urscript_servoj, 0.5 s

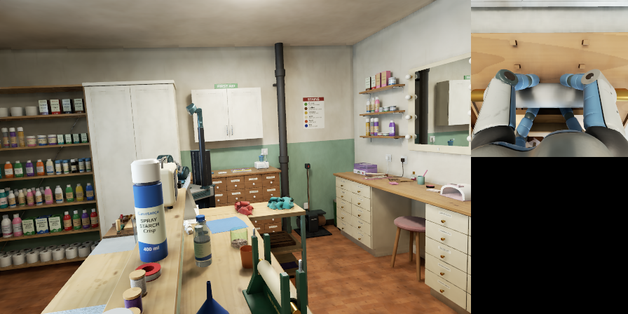R joints -55 25 54 58 0 69 21, 602 389 34, 0 0 -100, 99 16 0, 61, tips 0 -39 157, 40 0 157, 0 41 157, -41 0 157. Torso joints 587. Base. Camera 1377 2007 564, -70 -71 -10, -70 71 -6
servoj([-0.9528, 0.4349, 0.9360, 1.0058, 0.0013, 1.2001, 0.3585])
rq_move(158)
set_thumb([0.000, -0.039, 0.157])
set_index([0.040, 0.000, 0.157])
set_middle([0.000, 0.041, 0.157])
set_ring([-0.041, 0.000, 0.157])
set_torso([0.587])
set_base([0.000, 0.000, 0.0000])

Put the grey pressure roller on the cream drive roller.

servoj([-0.9669, 0.4670, 0.8469, 1.0846, -0.0056, 1.1915, 0.2858])
rq_move(182)
set_thumb([0.000, -0.021, 0.150])
set_index([0.011, 0.000, 0.145])
set_middle([0.000, 0.011, 0.145])
set_ring([-0.013, 0.000, 0.146])
set_base([0.000, 0.000, 0.0006])
